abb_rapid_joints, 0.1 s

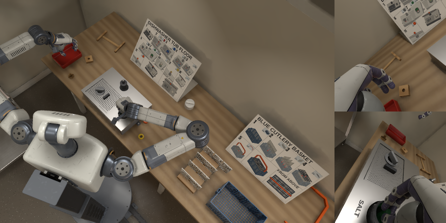R joints 104 48 -111 137 59 -46 47, 394 -59 116, 4 1 -100, 57 82 3, 2, tips 15 38 124, 24 54 125, 6 55 125, -10 43 56, -22 42 51. L joints 122 67 -118 99 101 -53 2, 577 329 218, 0 0 -100, -88 47 0, 46, tips 15 -16 124, 24 -78 125, 6 -77 125, -10 -40 66, -21 -39 59. Torso joints 697. Base. Camera -139 -394 1478, 41 7 -91, 34 -94 8
T_ROB_R: MoveAbsJ [103.7,47.8,-111.2,136.9,59.2,-46.2,46.7], vmax, fine, tool0;
T_ROB_R: g_MoveTo 2.1;
T_ROB_R: Set_thumb [15.2,37.5,124.1];
T_ROB_R: Set_index [24.1,54.4,125.1];
T_ROB_R: Set_middle [6.2,54.9,125.4];
T_ROB_R: Set_ring [-10.0,42.7,56.1];
T_ROB_R: Set_little [-22.0,41.8,50.7];
T_ROB_L: MoveAbsJ [121.8,66.8,-117.7,98.8,101.4,-53.1,1.5], vmax, fine, tool0;
T_ROB_L: g_MoveTo 46.4;
T_ROB_L: Set_thumb [15.5,-16.0,124.2];
T_ROB_L: Set_index [23.7,-77.6,125.1];
T_ROB_L: Set_middle [6.0,-77.2,124.9];
T_ROB_L: Set_ring [-9.6,-40.4,65.6];
T_ROB_L: Set_little [-21.5,-39.2,59.4];
Set_torso [697.3];
Set_base [0.0,0.0,0.0];

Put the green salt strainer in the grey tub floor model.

T_ROB_R: MoveAbsJ [103.7,47.8,-111.2,136.9,59.3,-46.2,46.7], vmax, fine, tool0;
T_ROB_R: g_MoveTo 0.0;
T_ROB_R: Set_thumb [15.2,40.5,123.1];
T_ROB_R: Set_index [23.1,52.9,124.6];
T_ROB_R: Set_middle [6.2,53.4,124.9];
T_ROB_R: Set_ring [-10.1,42.9,56.0];
T_ROB_R: Set_little [-21.6,41.9,50.6];
T_ROB_L: MoveAbsJ [121.8,66.8,-117.7,98.9,101.4,-53.2,1.5], vmax, fine, tool0;
T_ROB_L: g_MoveTo 46.1;
T_ROB_L: Set_thumb [15.4,-16.1,124.2];
T_ROB_L: Set_index [23.7,-77.4,125.1];
T_ROB_L: Set_middle [5.8,-77.8,125.2];
T_ROB_L: Set_ring [-9.6,-40.4,65.7];
T_ROB_L: Set_little [-21.3,-39.3,59.5];
